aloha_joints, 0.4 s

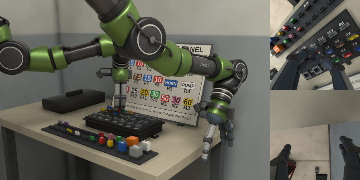R joints 18 38 40 -13 -116 -19, 569 -400 5, 0 0 -100, 100 0 0, 126, tips 0 -75 146, 12 74 147, -12 74 147. L joints -36 22 81 -30 -102 -103, 510 -55 87, -17 -9 -98, 64 74 -18, 0, tips 0 4 143, 12 -7 147, -12 0 144. Torso joints 753. Base. Camera -225 -773 376, 73 64 -22, 66 -75 -1
[-0.630, 0.386, 1.411, -0.530, -1.774, -1.800, 0.00, 0.000, 0.004, 0.143, 0.012, -0.007, 0.147, -0.012, 0.000, 0.144, 0.309, 0.656, 0.698, -0.218, -2.018, -0.335, 1.00, 0.000, -0.075, 0.146, 0.012, 0.074, 0.147, -0.012, 0.074, 0.147, 0.753, 0.000, 0.000, 0.000]

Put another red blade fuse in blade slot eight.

[-0.597, 0.482, 1.227, -0.505, -1.728, -1.763, 0.00, 0.000, -0.018, 0.130, 0.012, 0.018, 0.133, -0.012, 0.015, 0.135, 0.309, 0.651, 0.707, -0.218, -2.023, -0.337, 1.00, 0.000, -0.075, 0.146, 0.012, 0.074, 0.147, -0.012, 0.074, 0.147, 0.753, 0.000, 0.000, 0.000]
